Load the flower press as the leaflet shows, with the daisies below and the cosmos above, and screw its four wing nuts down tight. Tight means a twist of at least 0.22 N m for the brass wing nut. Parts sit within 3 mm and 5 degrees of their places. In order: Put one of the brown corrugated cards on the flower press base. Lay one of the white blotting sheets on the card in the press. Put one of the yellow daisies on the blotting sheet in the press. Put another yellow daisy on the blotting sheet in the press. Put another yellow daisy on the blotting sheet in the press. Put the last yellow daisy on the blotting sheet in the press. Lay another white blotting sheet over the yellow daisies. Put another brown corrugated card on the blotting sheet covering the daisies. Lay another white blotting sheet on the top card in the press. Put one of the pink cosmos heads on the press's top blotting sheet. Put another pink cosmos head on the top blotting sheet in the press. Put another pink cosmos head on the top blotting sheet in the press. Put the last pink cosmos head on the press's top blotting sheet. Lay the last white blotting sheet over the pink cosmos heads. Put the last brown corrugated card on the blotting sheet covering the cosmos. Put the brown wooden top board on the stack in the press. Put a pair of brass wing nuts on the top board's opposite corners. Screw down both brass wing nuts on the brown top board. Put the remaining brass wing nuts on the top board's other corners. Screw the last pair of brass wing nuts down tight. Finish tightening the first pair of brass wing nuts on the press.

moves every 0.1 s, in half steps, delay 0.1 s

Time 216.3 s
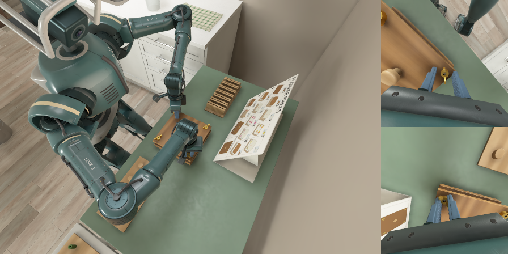C558 R493700334501600500400501503016e451630273 L479699390500600501489499599042e487621461

L500498500500390500500
L500498500500390500500
L500500500500390500500e500500502
L500500498500390500500
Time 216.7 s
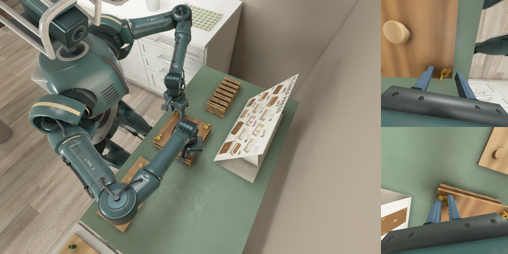C558 R493700334501600500400501503016e451631273 L479699391500600501420500560054e487621461

L500500500500392500500
L500500500500392500500e500502500
L500500500502390500500
L500500500502390500500
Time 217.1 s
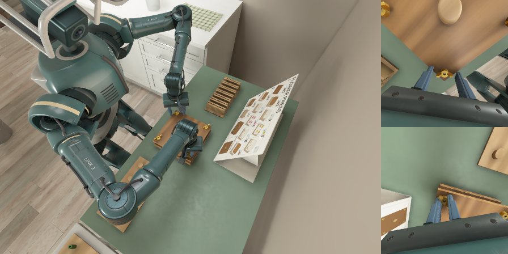C558 R493700334501600500400501503016e451630273 L479699391500600501402500482054e487622461

L500500500500390500500e500502498
L500500500498390500500
L500500498500392500500
L500500500500392500500e500500500
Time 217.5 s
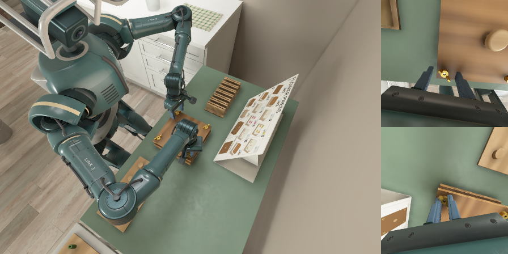C558 R493700334501600500400501503016e451631273 L479699391500600501446501416054e487622461

L500500500500414500500
L500500500500458500500
hold
hold
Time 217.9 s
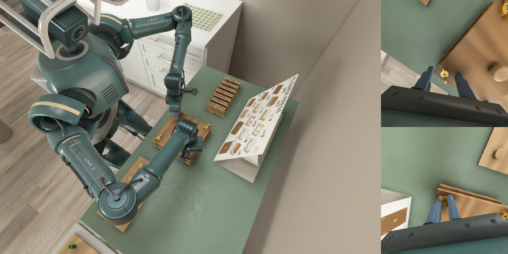C558 R493700334501600500400501503016e451631273 L479699391500600501492501400054e487622461

L500500500500500500460
L498500500500500500460
L498500500500500500460
L500500498500500500460
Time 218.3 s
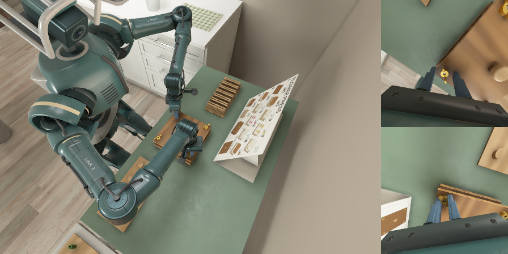C558 R493700334501600500400501503016e451631273 L479699391500600501492501400037e487623461

hold
hold
hold
hold
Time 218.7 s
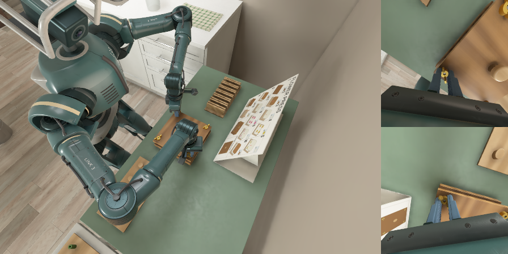C558 R493700334501600500400501503016e451631273 L479699391500600501492501400016e487623461

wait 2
R500500498498542500490
R500500498500586500500
R500500498500604500500
R500500498500606502500
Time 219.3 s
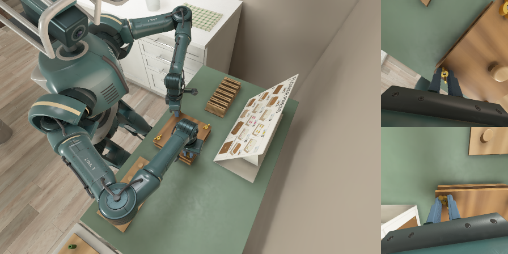C558 R493700334501600500409501542016e451631273 L479699391500600501492501400016e487623461

R500500498500606502500
R500500498500606500500e500498500
R500500498500604500500
R500500498500598500500
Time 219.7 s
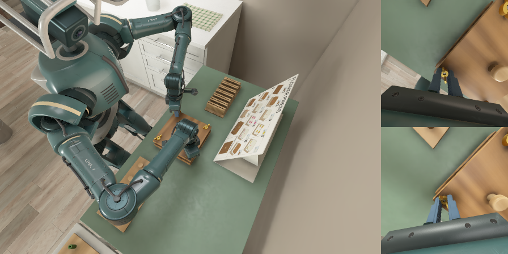C558 R493700334500600500466500594016e451632273 L479699391500600501492501400016e487623461

R500500498500562500500
R500500498500522500500
hold
hold
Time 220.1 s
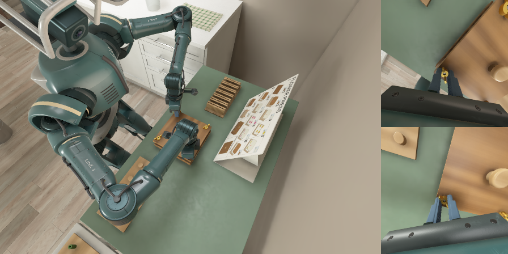C558 R493700334501600500503500600016e451633273 L479699391500600501492501400016e487623461

R500500498500542500500
R500500498500578500500
R500500498500558500500
R500500500500522500500
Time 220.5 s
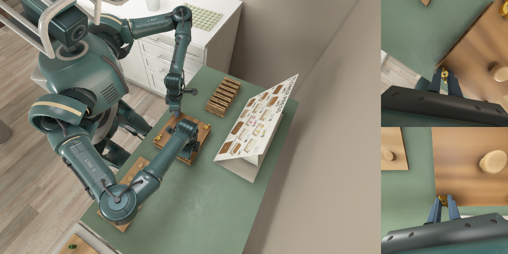C558 R493700334501600500536500593016e451633273 L479699391500600501492501400016e487623461

hold
hold
R500500498500542500500
R500500498500578502500e500498500
